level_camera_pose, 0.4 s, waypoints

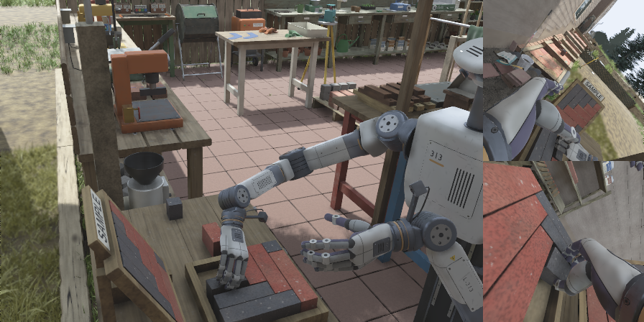R -10 800 874, -33 89 -31, 38 -18 -91, 47, tips 14 18 124, 21 79 126, 4 80 126, -13 70 121, -28 73 109. L 176 509 700, -84 16 52, 52 -3 85, 96, tips 15 12 123, 21 -106 124, 4 -106 125, -13 -107 122, -28 -104 102. Base. Camera 887, 2 45 89, 100 -4 0
R498700469467589469538482409047t500500500i500500500m500500500r500500500l500500500 L544627425416516552552497585096t500500500i500500500m500500500r500500500l500500500 B500500500

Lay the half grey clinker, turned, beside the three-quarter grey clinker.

R498699469467589469538482409061t501492500i500509499m500504500r500512500l500511500 L544628425
